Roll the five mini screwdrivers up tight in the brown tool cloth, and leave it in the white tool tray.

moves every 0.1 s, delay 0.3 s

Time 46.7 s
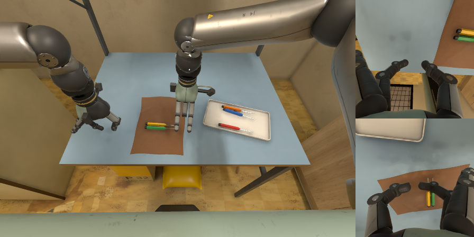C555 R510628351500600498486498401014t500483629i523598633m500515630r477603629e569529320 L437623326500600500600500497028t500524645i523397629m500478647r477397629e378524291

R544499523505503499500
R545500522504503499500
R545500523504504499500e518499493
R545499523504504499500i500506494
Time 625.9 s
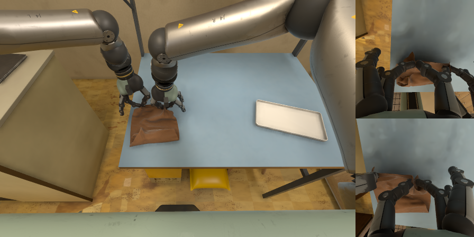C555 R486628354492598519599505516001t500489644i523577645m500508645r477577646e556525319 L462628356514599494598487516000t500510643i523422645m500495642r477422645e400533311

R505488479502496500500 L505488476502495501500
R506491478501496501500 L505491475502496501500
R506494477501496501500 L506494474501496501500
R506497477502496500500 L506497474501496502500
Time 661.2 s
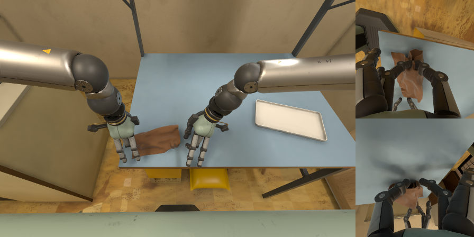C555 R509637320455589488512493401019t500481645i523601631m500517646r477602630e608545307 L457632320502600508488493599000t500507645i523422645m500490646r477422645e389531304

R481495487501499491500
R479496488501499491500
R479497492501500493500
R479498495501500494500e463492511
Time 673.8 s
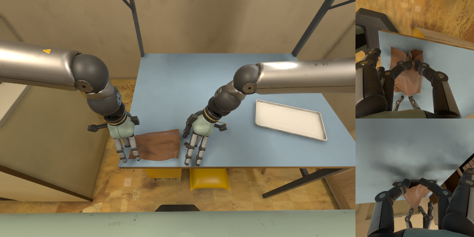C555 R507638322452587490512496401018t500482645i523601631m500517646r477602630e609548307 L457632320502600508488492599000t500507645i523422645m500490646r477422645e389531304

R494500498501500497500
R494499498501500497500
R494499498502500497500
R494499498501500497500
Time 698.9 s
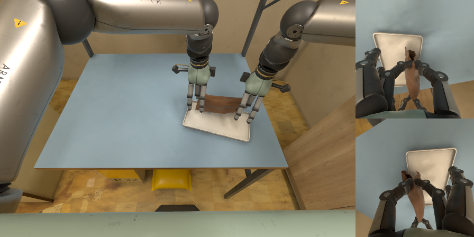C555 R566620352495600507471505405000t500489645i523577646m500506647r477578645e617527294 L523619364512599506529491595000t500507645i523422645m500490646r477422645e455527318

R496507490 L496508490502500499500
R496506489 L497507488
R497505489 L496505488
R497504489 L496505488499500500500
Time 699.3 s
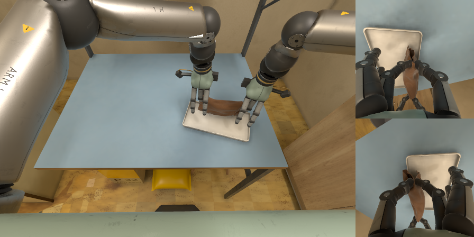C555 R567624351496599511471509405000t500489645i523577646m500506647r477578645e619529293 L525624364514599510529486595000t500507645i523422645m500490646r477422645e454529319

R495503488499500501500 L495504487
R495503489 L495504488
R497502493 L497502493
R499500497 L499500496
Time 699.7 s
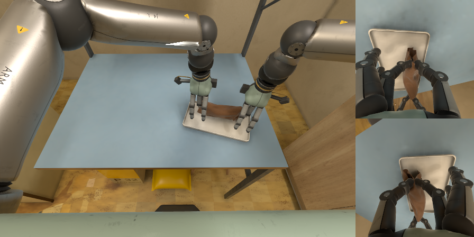C555 R566627346496599511471509405000t500489645i523577646m500506647r477578645e620530292 L524627359514599510529486595000t500507645i523422645m500490646r477422645e451530320

hold
L499499499
hold
hold
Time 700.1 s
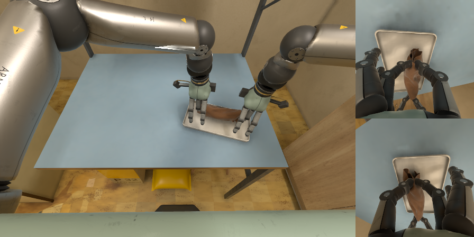C555 R565628344495599510471508405000t500489645i523577646m500506647r477578645e621531292 L523628356514599510529487595000t500507645i523422645m500490646r477422645e449531320

R498498499 L498499499
R497498499 L497499499
hold
hold
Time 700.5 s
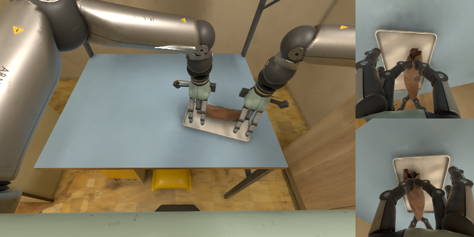C555 R565628344495599510471508405000t500489645i523577646m500506647r477578645e621531292 L523628356514599510529487595000t500507645i523422645m500490646r477422645e449531320

hold
hold
hold
hold
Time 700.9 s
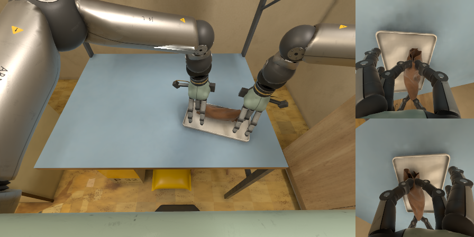C555 R564628344495599510471508405000t500489645i523577646m500506647r477578645e621531292 L523628356514599510529487595000t500507645i523422645m500490646r477422645e449531320

hold
hold
hold
hold
hold
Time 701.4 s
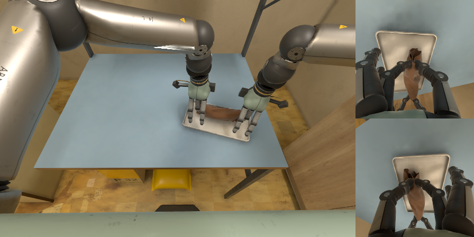C555 R564628344495599510471508405000t500489645i523577646m500506647r477578645e621531292 L523628356514599510529487595000t500507645i523422645m500490646r477422645e449531320

hold
hold
hold
hold
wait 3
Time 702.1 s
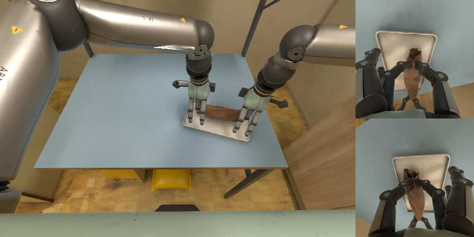C555 R564628344495599510471508405000t500489645i523577646m500506647r477578645e621531292 L523628356514599510529487595000t500507645i523422645m500490646r477422645e449531320

hold
hold
hold
hold
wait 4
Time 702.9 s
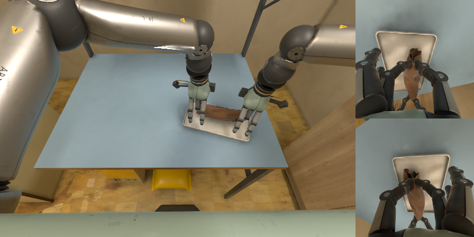C555 R564628344495599510471508405000t500489645i523577646m500506647r477578645e621531292 L523628356514599510529487595000t500507645i523422645m500490646r477422645e449531320

hold
hold
hold
hold
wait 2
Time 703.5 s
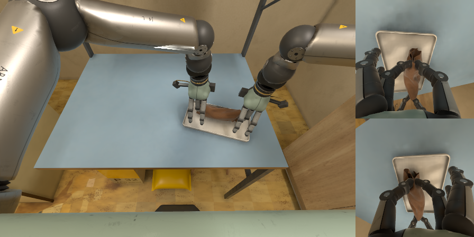C555 R564628344495599510471508405000t500489645i523577646m500506647r477578645e621531292 L523628356514599510529487595000t500507645i523422645m500490646r477422645e449531320

hold
hold
hold
hold
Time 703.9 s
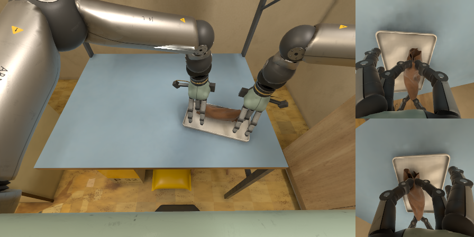C555 R564628344495599510471508405000t500489645i523577646m500506647r477578645e621531292 L523628356514599510529487595000t500507645i523422645m500490646r477422645e449531320

hold
hold
hold
hold
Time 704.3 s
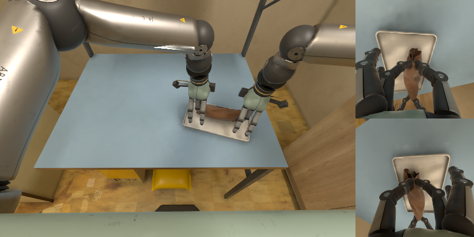C555 R564628344495599510471508405000t500489645i523577646m500506647r477578645e621531292 L523628356514599510529487595000t500507645i523422645m500490646r477422645e449531320

hold
hold
hold
hold
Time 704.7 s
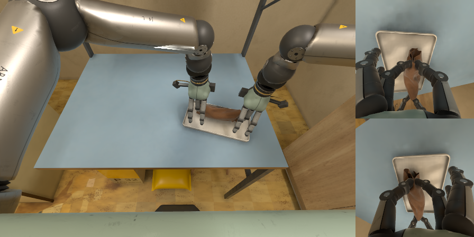C555 R564628344495599510471508405000t500489645i523577646m500506647r477578645e621531292 L523628356514599510529487595000t500507645i523422645m500490646r477422645e449531320

hold
R497501494499500500500 L497501494499500501500
R496503489498501500500 L495503489498500501500
R495504487498501500500 L495504487497500501500
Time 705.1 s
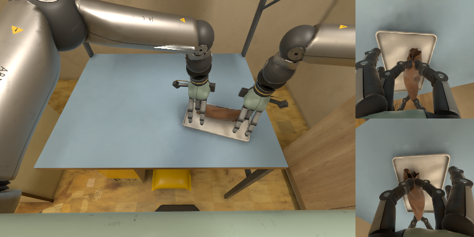C555 R564628344495599510471508405000t500489645i523577646m500506647r477578645e621531292 L523628356514599510529487595000t500507645i523422645m500490646r477422645e449531320

R495505488498500500500 L495505487
R495506488497500500500 L495506488498500501500
R496506489497500500500 L496506490497500501500
R497506490497500501500 L496506490497500502500
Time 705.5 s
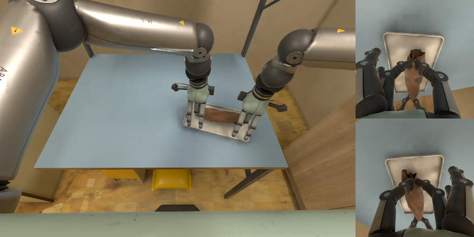C555 R563629340495600507470505405000t500489645i523577646m500506647r477578645e621532292 L521630352512599507529490595000t500507645i523422645m500490646r477422645e448531321

R497507490497500501500 L496506490497500502500
R497507490497500501500 L497506490498500502500
R496506491498500501500 L497507491498500502500
R497506493498500501500 L497507493497500502500
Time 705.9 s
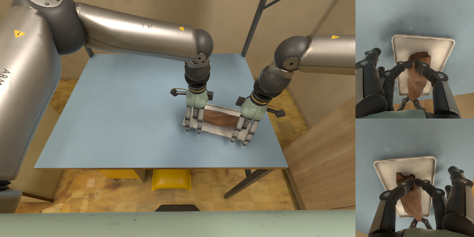C555 R561633335494600503470501405000t500489645i523577646m500506647r477578645e621533293 L520633348510599503529494595000t500507645i523422645m500490646r477422645e448533321

R498505494497500501500 L498506494497500502500
R499503496 L499503496
hold
hold
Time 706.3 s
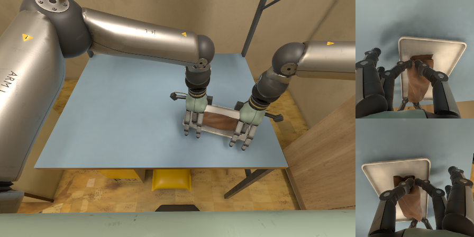C555 R560636332492600499470497405000t500489645i523577646m500506647r477578645e621535293 L519636345507600499529499596000t500507645i523422645m500490646r477422645e449534321

hold
R499499499t500525486i500503498m500464475r500502499 Lt500477485i500498499m500535478r500498499
Rt500513493i500512493m500480488r500510495 Lt500489493i500489495m500521490r500489494
Rt500498498i500517490m500502497r500518490 Lt500505498i500480488m500502498r500482490
Rt500493500i500519489m500510500r500518489 Lt500510500m500494501r500482489
Rt500492500i500516489m500511500r500513491 Lt500510500i500487491m500493501r500487491
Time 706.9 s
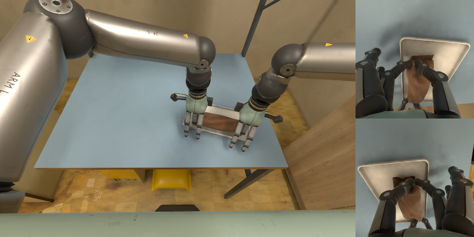C555 R560636331492600498470495405000t500489645i523578645m500506647r477578645e621536293 L519637344506600498529500596000t500507645i523422645m500490646r477422645e450535321

Rt500492501m500510501r500510492 Lt500510501i500491493m500492502r500490492
Rt500496500i500505495m500504500 Lt500504500i500494495m500497500
Rt500499500 Lt500501500
Rm500499500
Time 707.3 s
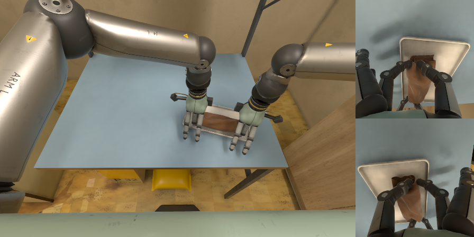C555 R560636331492600498470495405010t500485645i523597634m500513646r477596634e621536293 L519637344506600498529500596010t500514644i523404634m500487646r477404634e450535321

Rt500501500 Lm500501500
Ri500501500 Lt500496499i500501501m500506498r500502501
Lt500493498i500505504m500511497r500506505
R501498498 L497499499t500492497i500506505m500512495r500506505
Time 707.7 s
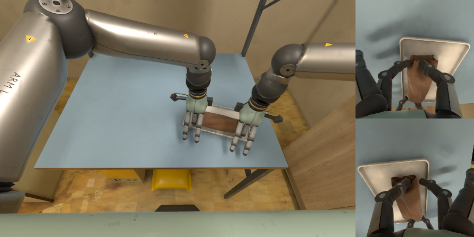C555 R560636331492600498470495405018t500482645i523602629m500517646r477602629e621536293 L519637344506600498529500596017t500519645i523398629m500484646r477398629e450535321

R504497497 L494498500t500495499i500506505m500507498r500506505
R506496497 L492496501t500498500i500506505m500501500r500506505
R507496497 L491495501t500500501i500506505m500499501r500507505
R508494496 L490494501i500507505m500498501r500506504
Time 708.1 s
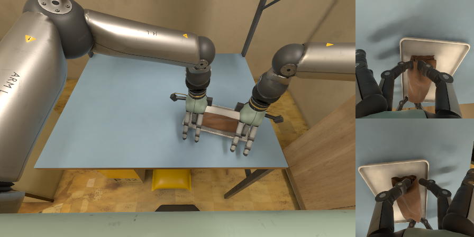C555 R561636331492600498470495405016t500482645i523603629m500516647r477603629e621536293 L518637344506600498529500596003t500513643i523402633m500493643r477402633e450535321

R509491496 L488492502i500503502m500498501r500502501
R510488496501500502500 L487488503500500497500i500499499m500498501r500499499
R511485495503500508500 L486484503498500491500t500501500i500496497m500498501r500496497
R512481495504500513500 L486481503496500487500i500495496r500495496
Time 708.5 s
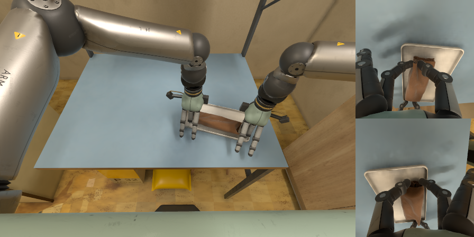C555 R564634330492600498470495405016t500482645i523603629m500516647r477603629e624535290 L514635345506600498529500596005t500514644i523409638m500491645r477410639e446534321

R512479495505500516500 L486479503495500484500t500504501i500490492m500494502r500490492
R509483496504500514500 L489483502496500486500
R504492497 L494492500498500493500m500495501
Lm500498500r500496497
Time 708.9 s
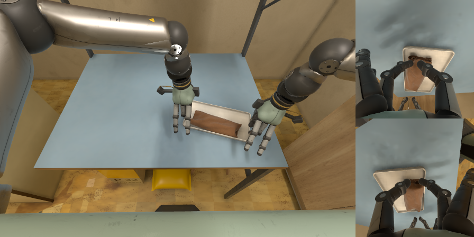C555 R570627329478598502471496404016t500482645i523603629m500516647r477603629e633537278 L509628347520598494529500596007t500514644i523406636m500489645r477406636e433532321

hold
hold
hold
hold
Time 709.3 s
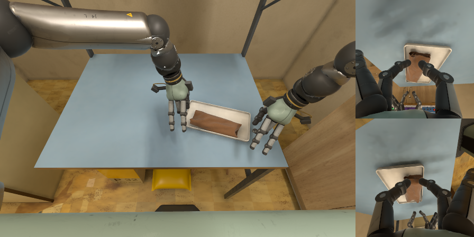C555 R571624328470595505471496404016t500482645i523603629m500516647r477603629e638540267 L508625348529595492529499596015t500517645i523398630m500484647r477398629e423533320

hold
R499499499 L499499499
hold
hold
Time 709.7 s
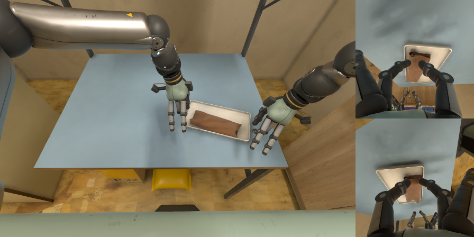C555 R571624328470595505471496404016t500482645i523603629m500516647r477603629e638540267 L508625348529595492529500596015t500517645i523398630m500484647r477397629e423533320

Rt500497501i500499501m500503501r500499501
Rt500483505i500492506m500516504r500492506
Rt500464506i500482513m500537505r500482513
Rt500449500i500476514m500542502r500475515
Rt500457497i500478512m500541497r500478512
Rm500527495
Rt500483496m500516496
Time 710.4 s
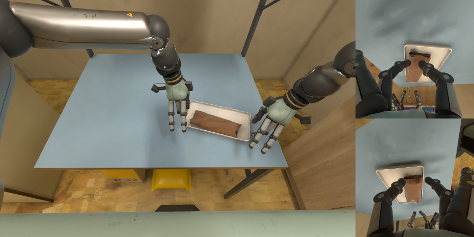C555 R571624328470595505471496404057t500463650i523592637m500538652r477592637e638540267 L508625348529595492529500596015t500517645i523398630m500484647r477397629e423533320

Rt500490497
hold
R496499506501500499500t500499499
R490498520501500496500t500500499e487487526
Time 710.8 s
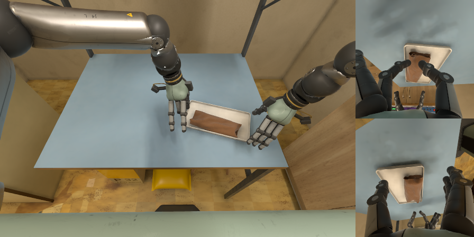C555 R571624328470595505471496404126t500427647i523574647m500572648r477575646e638540267 L508625348529595492529500596015t500517645i523398630m500484647r477397629e423533320

R486497530501500494500
R485497533502500494500
R485498532502501494500
R486497532502501494500
